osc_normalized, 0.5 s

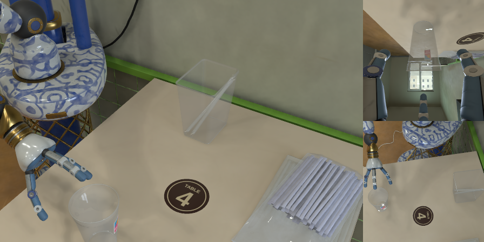R 594 71 156, 61 57 -56, -37 82 43, 142, tips 0 -82 146, 71 41 147, -71 41 147. Camera 1268 152 863, -75 20 -63, 25 97 0

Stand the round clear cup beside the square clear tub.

[0.280, 0.254, -0.149, 0.181, -0.194, -0.005, -1.00, 0.000, 0.025, 0.000, -0.019, -0.007, -0.001, 0.012, -0.006, -0.002]
